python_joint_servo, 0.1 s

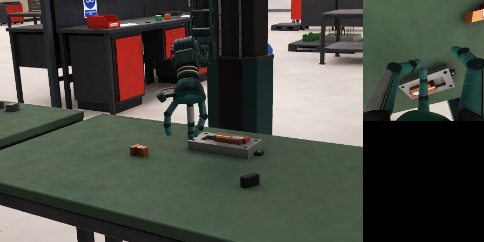R joints -31 -4 110 11 -67 164, 362 188 81, -1 0 -100, -70 -71 0, 49, tips 0 -14 153, 61 35 153, -12 7 153. Torso joints 803. Base. Camera 1378 1130 497, -70 -67 -26, -68 73 -4
arm.servo_j([-0.532, -0.074, 1.922, 0.186, -1.176, 2.868])
arm.gripper.move(0.049)
arm.move_thumb(0.000, -0.014, 0.153)
arm.move_index(0.061, 0.035, 0.153)
arm.move_middle(-0.012, 0.007, 0.153)
torso.move(0.803)
base.move(0.000, 0.000, 0.000)

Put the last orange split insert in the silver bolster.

arm.servo_j([-0.533, -0.075, 1.923, 0.186, -1.176, 2.867])
arm.move_thumb(0.000, -0.015, 0.153)
arm.move_index(0.060, 0.035, 0.153)
base.move(0.000, 0.000, -0.001)
